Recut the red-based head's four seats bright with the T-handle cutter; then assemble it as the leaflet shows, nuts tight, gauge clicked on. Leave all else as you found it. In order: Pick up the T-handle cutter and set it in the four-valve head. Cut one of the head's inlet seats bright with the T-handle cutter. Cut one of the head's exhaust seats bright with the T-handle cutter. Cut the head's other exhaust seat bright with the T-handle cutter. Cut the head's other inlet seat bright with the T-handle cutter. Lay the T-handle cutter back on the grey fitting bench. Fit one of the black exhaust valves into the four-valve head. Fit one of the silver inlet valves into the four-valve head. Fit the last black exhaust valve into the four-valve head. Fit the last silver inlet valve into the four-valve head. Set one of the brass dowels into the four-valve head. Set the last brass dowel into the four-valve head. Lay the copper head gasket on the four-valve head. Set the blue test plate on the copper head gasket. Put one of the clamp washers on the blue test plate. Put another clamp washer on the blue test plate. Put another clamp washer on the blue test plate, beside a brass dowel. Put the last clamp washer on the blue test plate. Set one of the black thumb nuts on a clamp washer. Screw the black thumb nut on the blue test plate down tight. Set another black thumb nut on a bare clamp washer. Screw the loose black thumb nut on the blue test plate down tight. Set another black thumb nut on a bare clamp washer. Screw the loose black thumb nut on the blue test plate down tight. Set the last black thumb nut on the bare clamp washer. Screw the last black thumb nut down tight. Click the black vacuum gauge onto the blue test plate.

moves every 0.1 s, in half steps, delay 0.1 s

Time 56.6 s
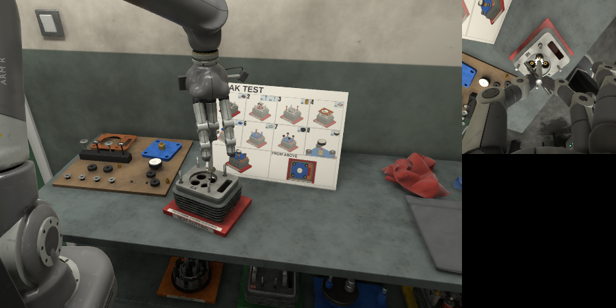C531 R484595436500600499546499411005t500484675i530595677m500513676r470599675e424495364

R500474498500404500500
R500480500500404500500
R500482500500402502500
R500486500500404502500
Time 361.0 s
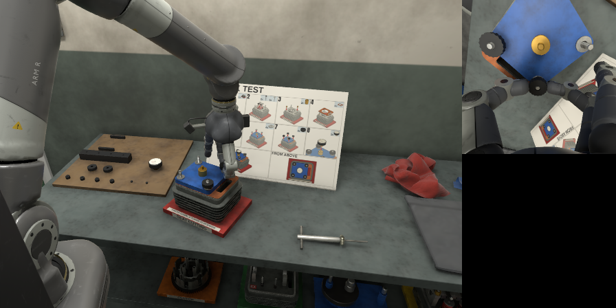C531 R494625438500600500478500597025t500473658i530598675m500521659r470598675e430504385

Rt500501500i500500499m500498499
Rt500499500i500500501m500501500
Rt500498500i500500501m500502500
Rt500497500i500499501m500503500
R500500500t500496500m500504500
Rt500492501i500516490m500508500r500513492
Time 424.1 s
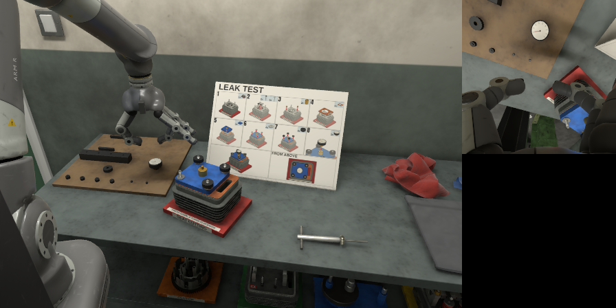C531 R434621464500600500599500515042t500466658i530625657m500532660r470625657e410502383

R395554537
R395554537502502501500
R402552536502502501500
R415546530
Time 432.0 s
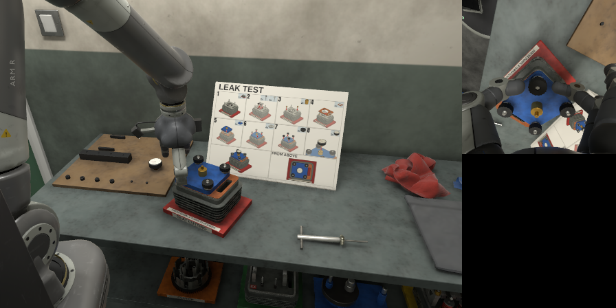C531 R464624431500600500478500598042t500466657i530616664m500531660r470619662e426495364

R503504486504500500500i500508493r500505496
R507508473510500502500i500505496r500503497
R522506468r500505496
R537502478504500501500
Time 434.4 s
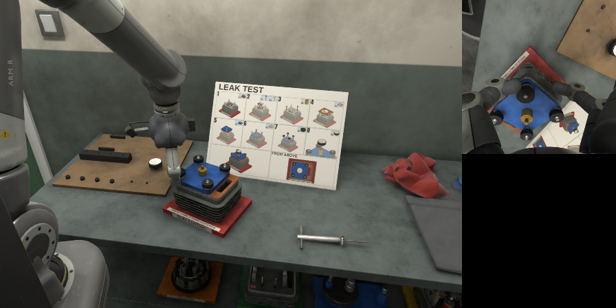C531 R458625435499600505477495597046t500462659i530625657m500531660r470625657e425495364

R529502434t500504499
R543500496t500501500
R550504516t500499500
R556502499
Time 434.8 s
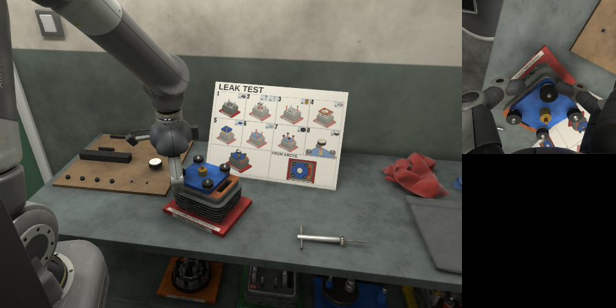C531 R464626427499600505477494597045t500467658i530625657m500535661r470625657e425493358

R533496531m500494499
R499496584m500491497
R472500564m500495499
R457500500m500499500
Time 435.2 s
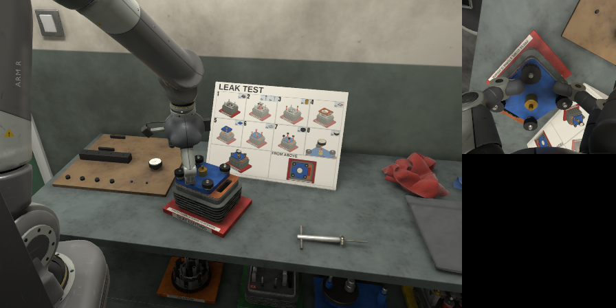C531 R468626438499600504478496597043t500464658i530625657m500531659r470625657e428496367

R443498486
R438500505t500504499m500501500
R466502471t500507499m500501500
R500504418t500509498
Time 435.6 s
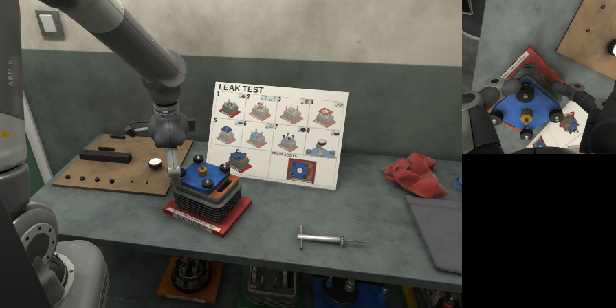C531 R459625435499600505477495597046t500461659i530625657m500531660r470625657e425495364

R529502434t500504499
R543500496t500501500
R550502516t500499500
R556502499
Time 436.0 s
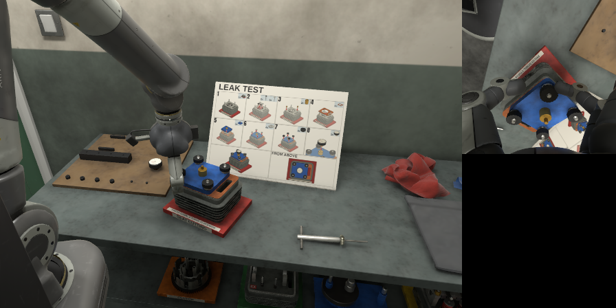C531 R465626427499600505477495597046t500467658i530625657m500537661r470625657e426493359

R533498531m500494499
R501496582m500490498
R472498564m500495499
R456500502m500499500
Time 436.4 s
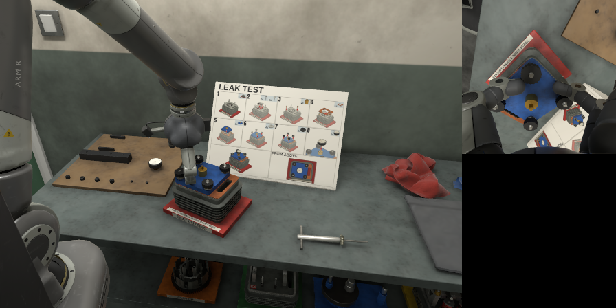C531 R469625437498600505478495597042t500466658i530625657m500531660r470625657e428496366

R436498481m500501500
R424500502
R451500515t500506499
Rt500506499
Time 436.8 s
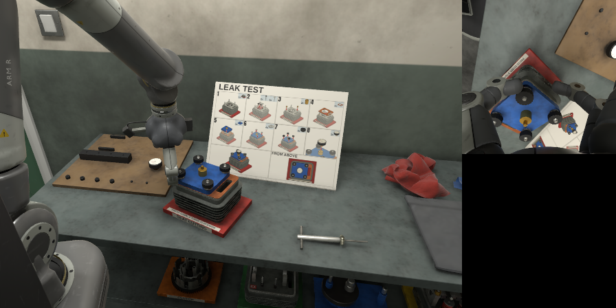C531 R456625436499600505477495597043t500465658i530625657m500531660r470625657e424494363

Rt500502500
hold
R500500494t500499500
R512502453
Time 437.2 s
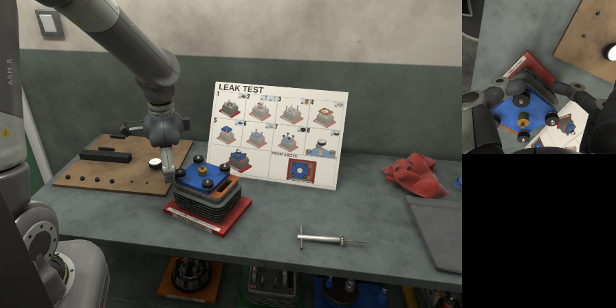C531 R456625436499600505478495597041t500467658i530625657m500531660r470625657e424494363

R526504413
R536502441
R545500501
R552502516
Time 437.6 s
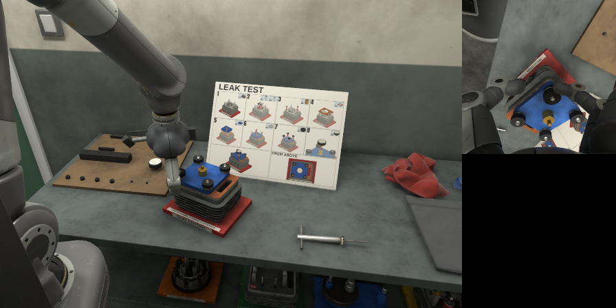C531 R462625426498600506477494597046t500466658i530625657m500535661r470625657e425493358

R556502499
R532498532m500493498
R499498584m500490497
R471500566m500495499
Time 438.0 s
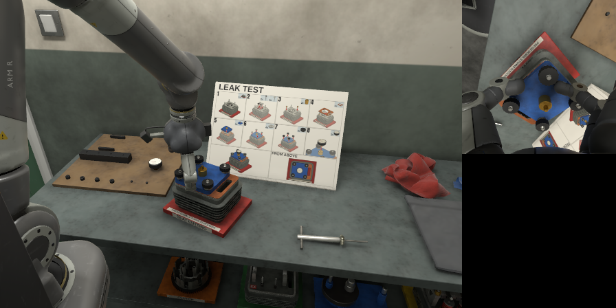C531 R469625435498600505478495597042t500466658i530625657m500532660r470625657e428496366

R458500503m500499500
R443496486m500501501
R438500505t500505499
R465504473
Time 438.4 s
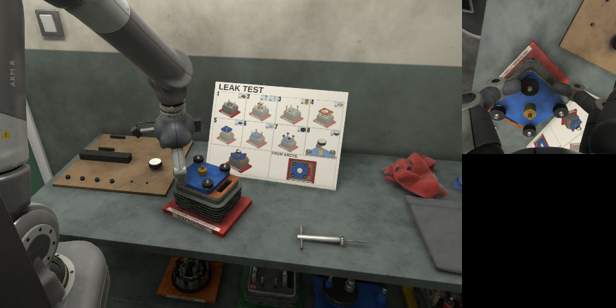C531 R460625435498600505478495597047t500460659i530625657m500531660r470625657e425495364

R502504419t500509498
R529500434t500504499
R540500497t500501500
R550504516t500499500
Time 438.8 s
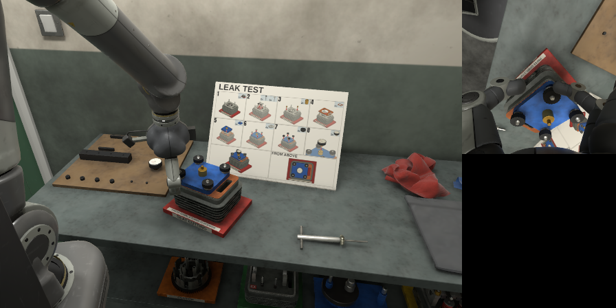C531 R462626426498600506477494597044t500468658i530625657m500535661r470625657e424493358

R556502499m500497499
R533496531m500494498
R501496584m500490497
R472500564m500495499
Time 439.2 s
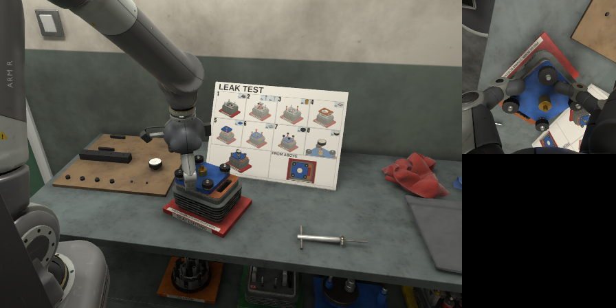C531 R470625432498600505478495597043t500467658i530625657m500533660r470625657e427494363

R456502502m500499500
R443498486m500501500
R438500505
R465502473t500507499
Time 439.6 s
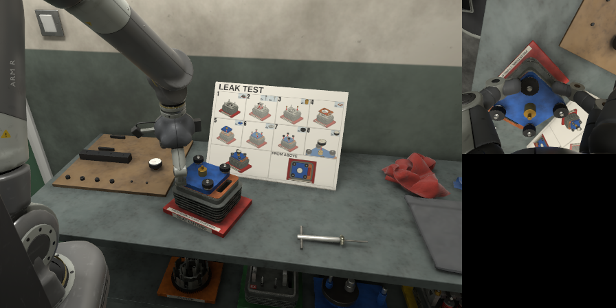C531 R461625435498600505478495597047t500460659i530625657m500531660r470625657e426495365

R500504418t500509498
R529502434t500504499
R543500496t500501500
R550502516t500499500
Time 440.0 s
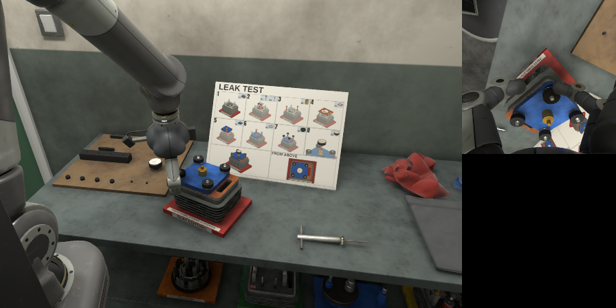C531 R462626426498600506477494597044t500467658i530625657m500535660r470625657e424493358

R555502498m500496500
R533498531
R501496584m500490498
R472498564m500496499
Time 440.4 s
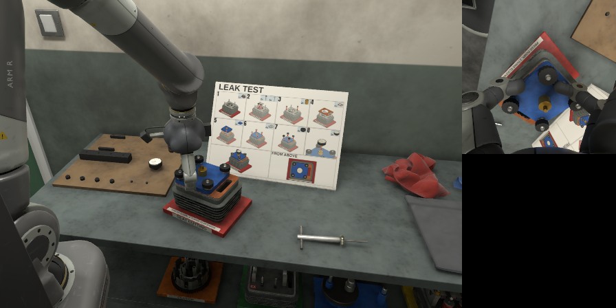C531 R469625435498600505478495597042t500467658i530625657m500532660r470625657e427496367

R456500502m500499500
R442498483m500501500
R436500505t500504499
R465502473t500507498
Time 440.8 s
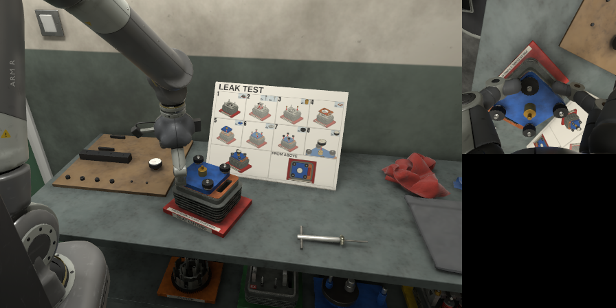C531 R460625435498600505478495597047t500460659i530625657m500531660r470625657e425495364

R503504417t500509498
R529502432t500504499
R543500496t500501500
R550504516t500499501
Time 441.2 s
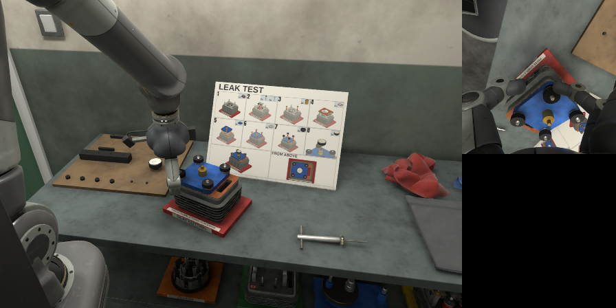C531 R462626426498600506477494597044t500468657i530625657m500535661r470625657e424493358

R556502499t500499500
R533496531t500499500m500493498
R501496584m500490498
R472500564m500495499
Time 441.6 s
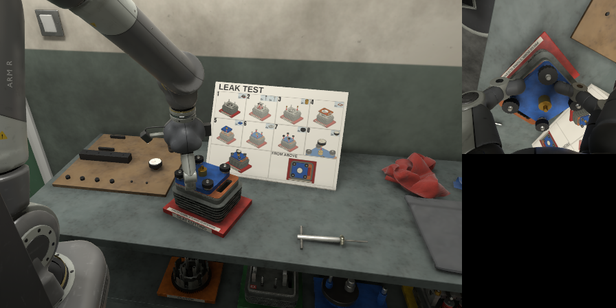C531 R469625435498600505478495597041t500467658i530625657m500531660r470625657e427496367

R457500500m500499500
R436496481m500501500
R422500501
R449500514t500506498
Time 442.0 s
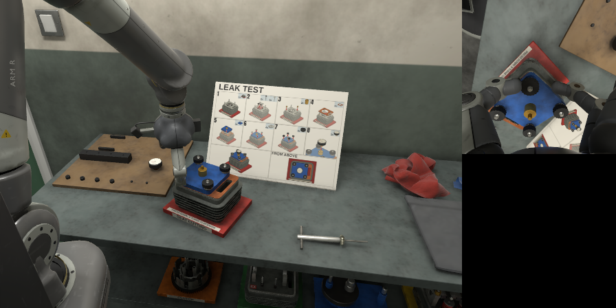C531 R458625435498600505478495597045t500462659i530625657m500531660r470625657e424494363

R484500507t500506498m500501500
R501498498t500502500
R501500498
R502500494
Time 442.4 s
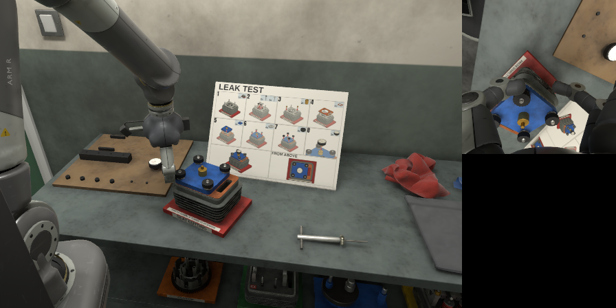C531 R456625436499600505478495597041t500467658i530625657m500531660r470625657e423494363

R512502453
R527504412
R536502441
R544500503
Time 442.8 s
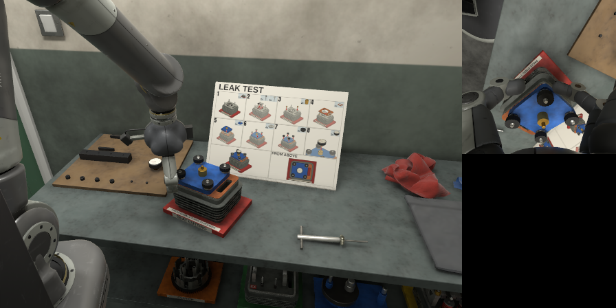C531 R461625424498600506478494597042t500467658i530625657m500532660r470625657e424493356

R550502516
R561500503m500498500
R536498534m500493499
R501496584m500489498
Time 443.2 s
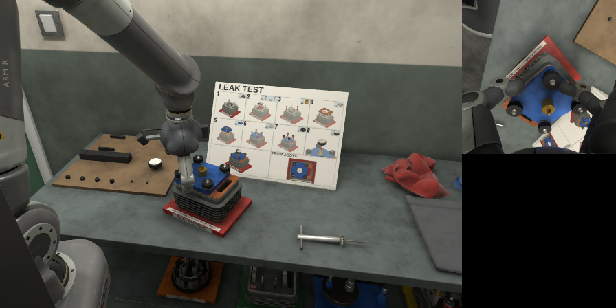C531 R470625429498600505478495597045t500467658i530625657m500535661r470625657e427494363

R472498564m500495499
R458502503m500499500
R438498482m500501500
R421500499t500503499
